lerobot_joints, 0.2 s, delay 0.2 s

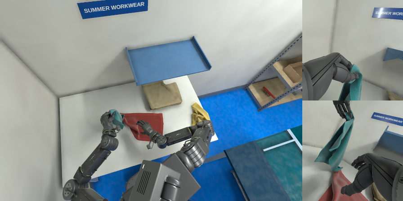R joints 13 57 -67 133 -43 -61 105, 410 -138 129, 57 27 -78, 82 -8 57, 63, tips 13 1 104, 18 77 105, 3 77 105, -11 78 102, -23 78 91. L joints 48 29 -58 126 3 -70 113, 528 -23 333, 44 -73 -52, -90 -37 -24, 0, tips 14 -34 105, 19 -46 107, 4 -43 108, -10 -38 102, -23 -40 92. Torso joints 791. Base. Camera 119 49 1214, 35 -32 -88, -59 -80 6
{"right_j1.pos": 13.4, "right_j2.pos": 57.3, "right_j3.pos": -67.5, "right_j4.pos": 133.3, "right_j5.pos": -43.1, "right_j6.pos": -60.9, "right_j7.pos": 105.2, "right_grip.pos": 78, "right_thumb_x.pos": 12.5, "right_thumb_y.pos": 1.4, "right_thumb_z.pos": 104.5, "right_index_x.pos": 17.5, "right_index_y.pos": 76.9, "right_index_z.pos": 105.1, "right_middle_x.pos": 3.5, "right_middle_y.pos": 77.4, "right_middle_z.pos": 105.2, "right_ring_x.pos": -11.0, "right_ring_y.pos": 77.7, "right_ring_z.pos": 102.1, "right_little_x.pos": -23.3, "right_little_y.pos": 77.8, "right_little_z.pos": 90.7, "left_j1.pos": 48.2, "left_j2.pos": 28.7, "left_j3.pos": -57.9, "left_j4.pos": 125.6, "left_j5.pos": 2.9, "left_j6.pos": -70.1, "left_j7.pos": 112.6, "left_grip.pos": 0, "left_thumb_x.pos": 13.5, "left_thumb_y.pos": -33.8, "left_thumb_z.pos": 105.0, "left_index_x.pos": 19.1, "left_index_y.pos": -45.7, "left_index_z.pos": 106.6, "left_middle_x.pos": 4.4, "left_middle_y.pos": -42.6, "left_middle_z.pos": 107.6, "left_ring_x.pos": -10.4, "left_ring_y.pos": -38.3, "left_ring_z.pos": 102.1, "left_little_x.pos": -22.8, "left_little_y.pos": -39.8, "left_little_z.pos": 91.9, "t1.pos": 790.6, "forward.pos": 0.0, "left.pos": 0.0, "turn_left.pos": 0.0}

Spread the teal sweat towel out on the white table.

{"right_j1.pos": 10.6, "right_j2.pos": 53.7, "right_j3.pos": -62.8, "right_j4.pos": 133.1, "right_j5.pos": -43.2, "right_j6.pos": -60.8, "right_j7.pos": 119.9, "right_grip.pos": 79, "right_thumb_x.pos": 12.6, "right_thumb_y.pos": 1.7, "right_thumb_z.pos": 104.5, "right_index_x.pos": 17.5, "right_index_y.pos": 77.4, "right_index_z.pos": 105.1, "right_middle_x.pos": 3.5, "right_middle_y.pos": 77.7, "right_middle_z.pos": 105.2, "right_ring_x.pos": -11.0, "right_ring_y.pos": 77.9, "right_ring_z.pos": 102.1, "right_little_x.pos": -23.3, "right_little_y.pos": 78.5, "right_little_z.pos": 90.8, "left_j1.pos": 48.2, "left_j2.pos": 28.7, "left_j3.pos": -57.9, "left_j4.pos": 125.6, "left_j5.pos": 2.9, "left_j6.pos": -70.1, "left_j7.pos": 112.6, "left_grip.pos": 0, "left_thumb_x.pos": 14.6, "left_thumb_y.pos": -51.6, "left_thumb_z.pos": 97.6, "left_index_x.pos": 16.7, "left_index_y.pos": -31.6, "left_index_z.pos": 100.7, "left_middle_x.pos": 4.0, "left_middle_y.pos": -34.3, "left_middle_z.pos": 103.3, "left_ring_x.pos": -10.4, "left_ring_y.pos": -39.0, "left_ring_z.pos": 102.1, "left_little_x.pos": -22.6, "left_little_y.pos": -40.5, "left_little_z.pos": 91.9, "t1.pos": 790.2, "forward.pos": 0.0, "left.pos": -0.2, "turn_left.pos": 0.0}
